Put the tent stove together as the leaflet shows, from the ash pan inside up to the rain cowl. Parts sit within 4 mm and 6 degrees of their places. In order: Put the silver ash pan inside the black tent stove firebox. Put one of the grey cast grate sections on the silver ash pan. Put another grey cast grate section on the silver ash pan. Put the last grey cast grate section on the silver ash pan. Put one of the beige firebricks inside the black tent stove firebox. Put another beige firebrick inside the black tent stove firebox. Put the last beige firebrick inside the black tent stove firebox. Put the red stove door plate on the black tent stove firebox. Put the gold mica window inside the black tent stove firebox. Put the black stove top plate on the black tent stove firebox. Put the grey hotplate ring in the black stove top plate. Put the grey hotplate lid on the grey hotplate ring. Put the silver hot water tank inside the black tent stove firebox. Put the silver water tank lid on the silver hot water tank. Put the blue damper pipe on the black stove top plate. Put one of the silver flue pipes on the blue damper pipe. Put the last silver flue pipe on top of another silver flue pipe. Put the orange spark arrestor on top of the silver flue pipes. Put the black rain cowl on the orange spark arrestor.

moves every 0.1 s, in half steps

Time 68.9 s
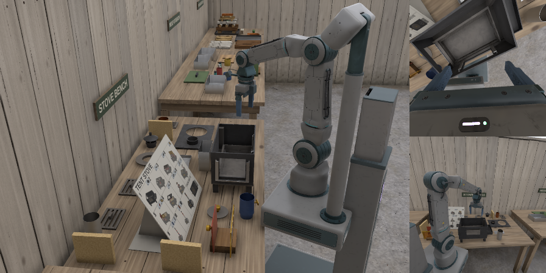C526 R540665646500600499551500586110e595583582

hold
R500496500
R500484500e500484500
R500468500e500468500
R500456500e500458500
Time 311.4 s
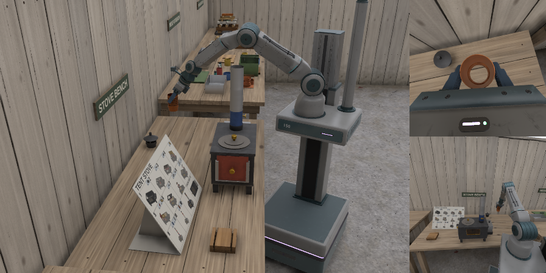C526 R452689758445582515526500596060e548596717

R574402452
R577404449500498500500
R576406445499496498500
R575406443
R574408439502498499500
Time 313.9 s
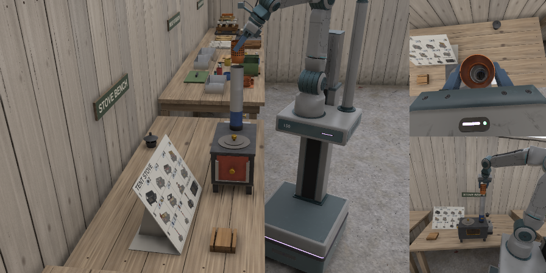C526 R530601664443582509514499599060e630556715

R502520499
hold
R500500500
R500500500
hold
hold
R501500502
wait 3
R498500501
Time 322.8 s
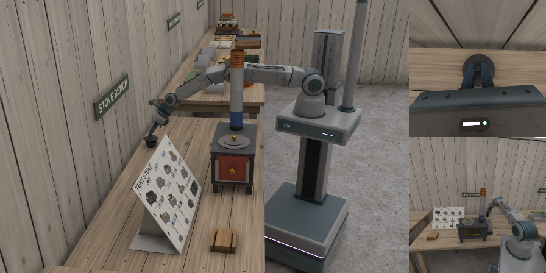C526 R422726726443582501502500600013e531636709

R518436496
R538408493
R558394490500502500500
R571388487e553368476
R576390483e563376473
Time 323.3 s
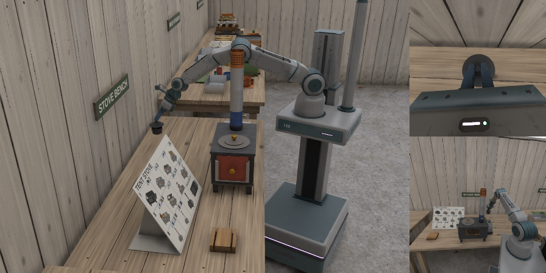C526 R433702724442582502503500600013e540608706

R578392482e570386475
R578392482502502499500e575394476
R578392479e581404474
R577392475499504498500e588412469
R577392475e591422466
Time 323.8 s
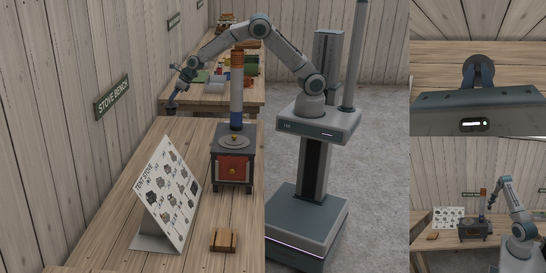C526 R454674718443582503504499600013e561581699

R576392473500502500500
R576394470500502500500
R575392469502504499500
R575392466
R574394464500504500500
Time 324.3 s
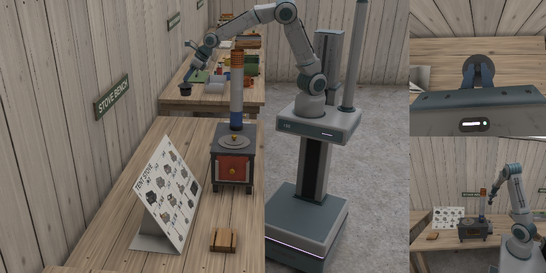C526 R474645710443582504506499600013e588564692

R573394463
R571394461
R572394458499504498500
R570394457
R570394453500504500500
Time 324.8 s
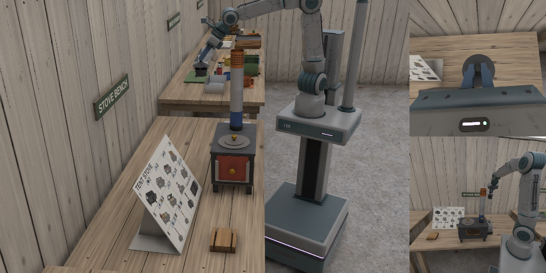C526 R494618699443582505509500600013e614556701

R568394451
R567394447500504500500
R568398444
R568400438
R569402435500502500500
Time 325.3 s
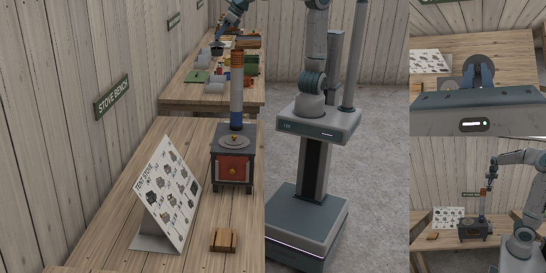C526 R512591685443582506511500599013e626556713

R571408431502504499500
R568420431
R562442433500502500500
R549470443
R536506456500502500500
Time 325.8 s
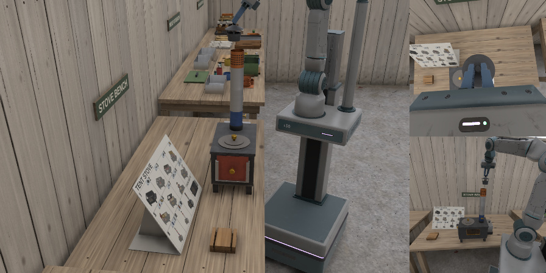C526 R529573668444582508513499599013e627556713

R522532470
R510538487
R505532496
R500516500
R500504500
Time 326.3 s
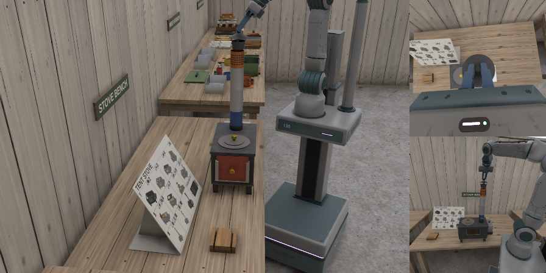C526 R532581664444582509514499599013e628556714

hold
hold
R498500501
R497502502
R497506505500500503500
R497508505
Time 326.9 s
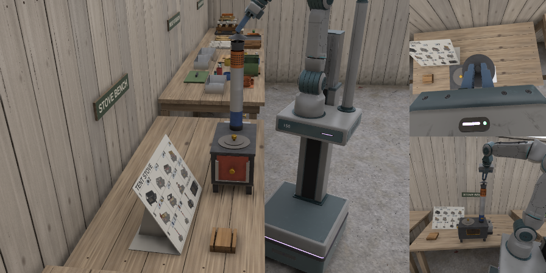C526 R531582664443582509514499599013e629556715

R500510503
R500510500
R499510498
R500510500
R500510500
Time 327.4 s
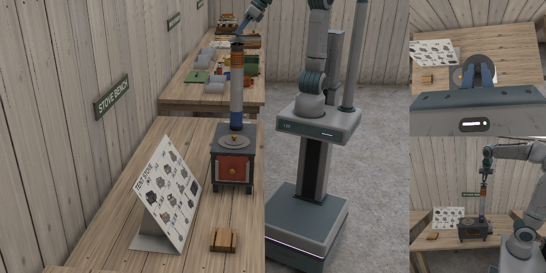C526 R531585664443582509514499599013e629556715

R500510500
R500510500
R500510500
R500510500
R500510500
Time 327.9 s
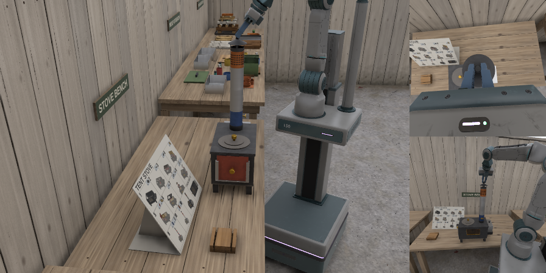C526 R531588664443582509514499599013e629556716

R500508500
hold
hold
R500504500500500500511
hold
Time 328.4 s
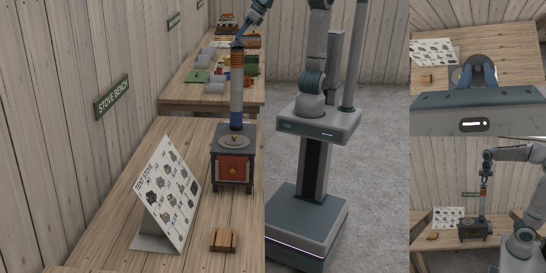C526 R531589664443582508514499599024e630556716

hold
hold
R498498501
R498496501
R500486500
R502464499
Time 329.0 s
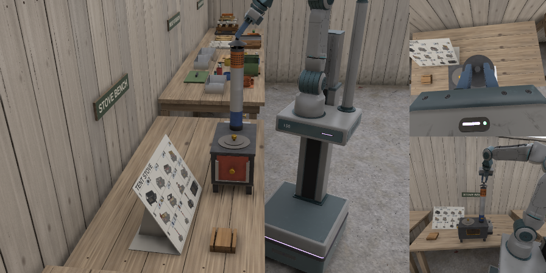C526 R531586665443582509514499599024e630556716

R509444493500498500500
R528436478500492500500
R550438460500484500500
R574452442500474500500
R589468429500464500500
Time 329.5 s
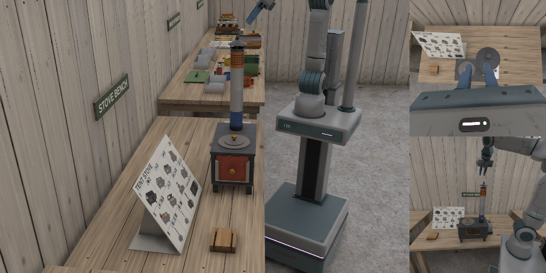C526 R543572654442582500499499600024e630556716

R597484423500458500500
R594502428502460499500
R581522438502470499500
R560536453499480498500
R534542473499490498500
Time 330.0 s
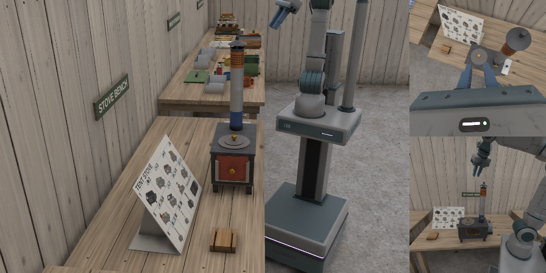C526 R564576638445582484471499596024e632557721

R514536489
R503520498
hold
hold
hold
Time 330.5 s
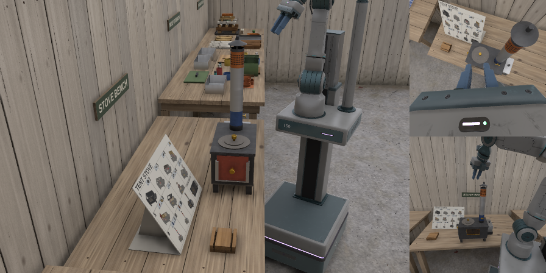C526 R565579637445582484471499596024e633557722

hold
hold
hold
hold
hold
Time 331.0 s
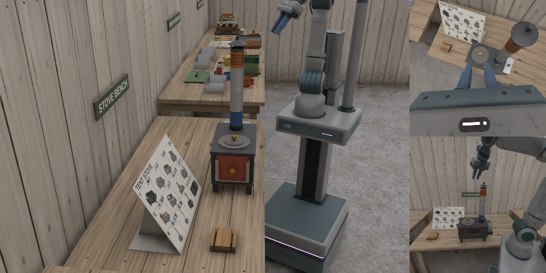C526 R565579637445582484471499596024e633557722

done
